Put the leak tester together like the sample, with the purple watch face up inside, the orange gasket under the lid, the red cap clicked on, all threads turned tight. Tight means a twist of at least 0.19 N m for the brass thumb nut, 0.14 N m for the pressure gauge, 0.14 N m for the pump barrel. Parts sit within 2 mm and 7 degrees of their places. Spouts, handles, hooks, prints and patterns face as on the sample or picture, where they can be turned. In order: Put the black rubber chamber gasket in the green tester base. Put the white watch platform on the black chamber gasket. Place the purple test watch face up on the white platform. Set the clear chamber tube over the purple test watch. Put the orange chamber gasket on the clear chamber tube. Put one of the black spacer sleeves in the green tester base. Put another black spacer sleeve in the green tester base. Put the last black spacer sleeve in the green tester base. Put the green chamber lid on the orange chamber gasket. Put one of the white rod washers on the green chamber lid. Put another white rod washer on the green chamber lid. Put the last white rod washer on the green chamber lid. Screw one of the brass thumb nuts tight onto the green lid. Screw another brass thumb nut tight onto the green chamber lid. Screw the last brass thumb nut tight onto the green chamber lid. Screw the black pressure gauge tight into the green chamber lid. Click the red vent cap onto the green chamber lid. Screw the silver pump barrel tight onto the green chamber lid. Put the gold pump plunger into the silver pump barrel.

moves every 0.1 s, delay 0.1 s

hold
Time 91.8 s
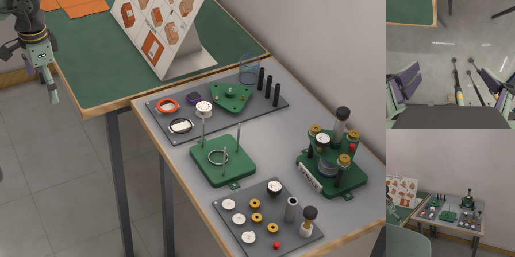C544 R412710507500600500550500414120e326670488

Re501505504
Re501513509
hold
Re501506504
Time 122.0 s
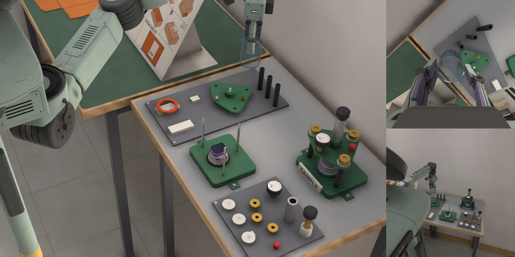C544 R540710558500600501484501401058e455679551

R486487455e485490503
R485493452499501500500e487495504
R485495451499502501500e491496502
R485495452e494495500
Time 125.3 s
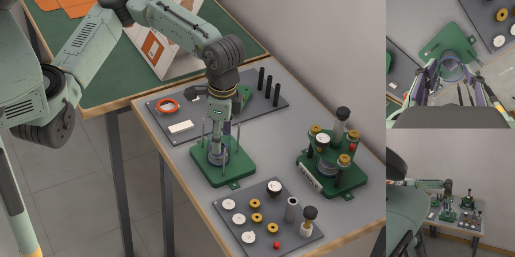C544 R517730484500600500477500403058e456677550

hold
R500500500500500500510
hold
hold
hold
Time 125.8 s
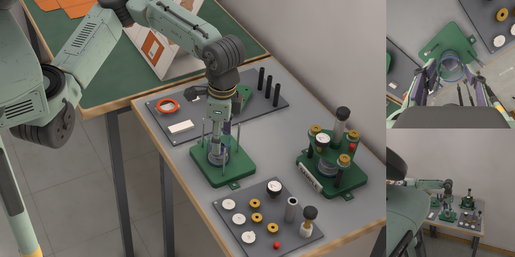C544 R517730484500600500477500403068e456677550

hold
hold
R500495500
R499485501
R496476505500498500500
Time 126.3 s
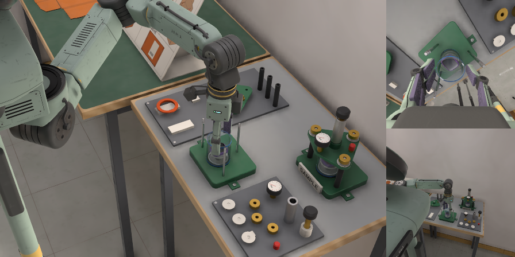C544 R517727484500600500477500403068e456676550

R492471512500496500500
R487475519500492500460e477489505
R482485526500486501460e469491508
R479493531500483501460e462496511
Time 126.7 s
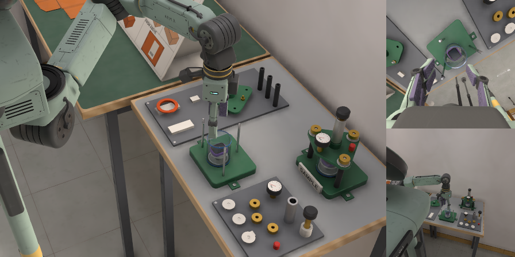C544 R513717490500600500487500401066e446672552

R476499535500482500460e458501512
R474504537500482500463e455505512
R474509539500482500500e454507510
R475514538500482501500
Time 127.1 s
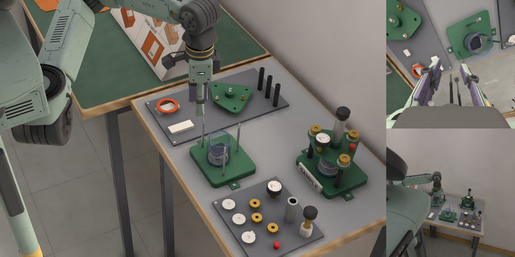C544 R502717506501600500514500401034e426674557

R474518538500482501500
R474522539500481501500
R474523538501482500500e456512500
R475523537501483500500e458511497
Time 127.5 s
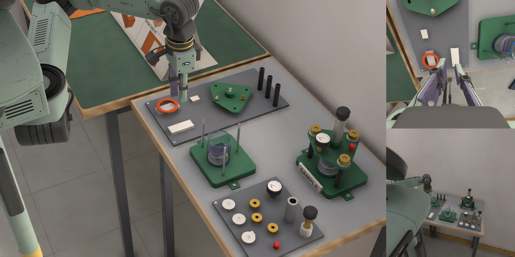C544 R491726522500600499541499409018e407680559

R476523535500485500500e462514496
R480522529500487501500
R487519519501490501500
R493513510501493500500
